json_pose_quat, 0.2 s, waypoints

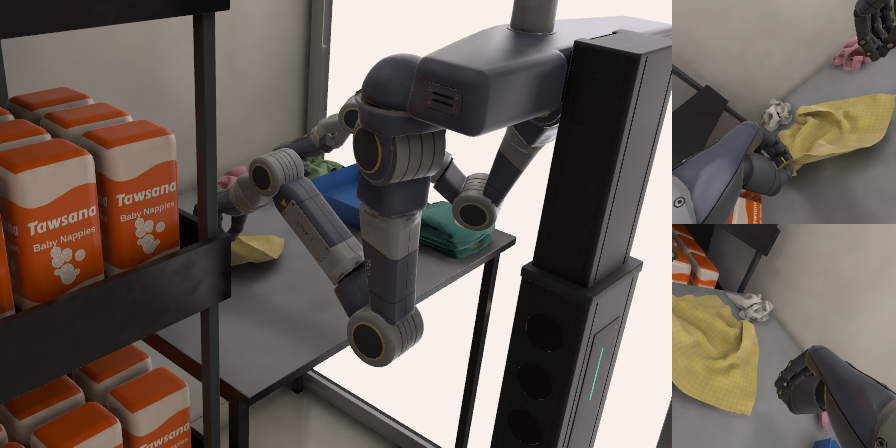R 564 -12 918, 15 8 -98, 85 49 17, 0, tips 15 49 121, 21 55 126, 4 50 124, -12 49 122, -27 51 109. L 458 227 917, 17 1 -99, -98 -9 -17, 0, tips 16 -42 122, 21 -57 125, 4 -58 124, -12 -54 122, -27 -55 110. Base. Camera -534 972 1560, 62 -65 -44, -70 -71 6
{"right": {"position": [0.564, -0.012, 0.918], "rotation": [0.046, 0.500, 0.862, 0.074], "gripper": 0.000, "thumb": [0.015, 0.049, 0.121], "index": [0.021, 0.055, 0.126], "middle": [0.004, 0.050, 0.124], "ring": [-0.012, 0.049, 0.122], "little": [-0.027, 0.051, 0.109]}, "left": {"position": [0.458, 0.227, 0.917], "rotation": [0.063, -0.735, 0.673, -0.058], "gripper": 0.000, "thumb": [0.016, -0.042, 0.122], "index": [0.021, -0.057, 0.125], "middle": [0.004, -0.058, 0.124], "ring": [-0.012, -0.054, 0.122], "little": [-0.027, -0.055, 0.110]}, "base": [0.000, 0.000, 0.000]}

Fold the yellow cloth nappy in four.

{"right": {"position": [0.552, -0.023, 0.931], "rotation": [0.056, 0.555, 0.826, 0.078], "thumb": [0.016, 0.056, 0.118], "index": [0.020, 0.045, 0.123], "middle": [0.004, 0.049, 0.123], "ring": [-0.012, 0.051, 0.122], "little": [-0.027, 0.053, 0.109]}, "left": {"position": [0.462, 0.238, 0.930], "rotation": [0.071, -0.728, 0.679, -0.067], "thumb": [0.017, -0.054, 0.117], "index": [0.021, -0.048, 0.122], "middle": [0.004, -0.055, 0.123]}}
